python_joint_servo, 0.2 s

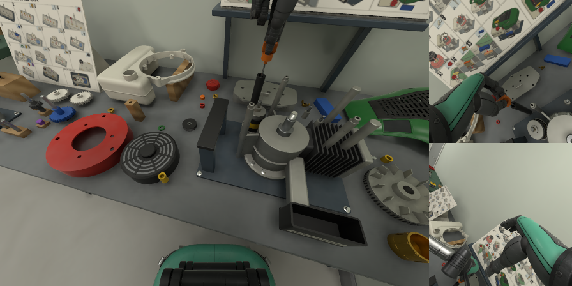R joints -25 138 116 87 93 -87 32, 471 -115 569, 45 21 -87, 79 37 49, 96, tips 15 -12 123, 21 106 124, 4 106 125, -13 107 122, -28 104 102. L joints 148 8 -105 85 96 -64 60, 568 -116 237, 4 -1 -100, -95 32 -5, 1, tips 16 -39 124, 23 -56 125, 7 -55 125, -10 -43 56, -22 -42 51. Torso joints 107. Base. Head 0 35. Camera 224 0 361, 58 0 -81, 0 -100 0
right.servo_j([-0.432, 2.410, 2.023, 1.526, 1.620, -1.524, 0.554])
right.gripper.move(0.096)
right.move_thumb(0.015, -0.012, 0.123)
right.move_index(0.021, 0.106, 0.124)
right.move_middle(0.004, 0.106, 0.125)
right.move_ring(-0.013, 0.107, 0.122)
right.move_little(-0.028, 0.104, 0.102)
left.servo_j([2.588, 0.144, -1.829, 1.477, 1.674, -1.124, 1.051])
left.gripper.move(0.001)
left.move_thumb(0.016, -0.039, 0.124)
left.move_index(0.023, -0.056, 0.125)
left.move_middle(0.007, -0.055, 0.125)
left.move_ring(-0.010, -0.043, 0.056)
left.move_little(-0.022, -0.042, 0.051)
torso.move(0.107)
base.move(0.000, 0.000, 0.000)
head.move(0.001, 0.620)

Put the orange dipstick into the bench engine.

left.servo_j([2.583, 0.145, -1.836, 1.487, 1.666, -1.115, 1.061])
left.gripper.move(0.000)
left.move_thumb(0.018, -0.077, 0.103)
left.move_index(0.019, -0.035, 0.115)
left.move_middle(0.004, -0.037, 0.114)
left.move_ring(-0.011, -0.042, 0.056)
left.move_little(-0.021, -0.041, 0.052)
head.move(0.002, 0.619)
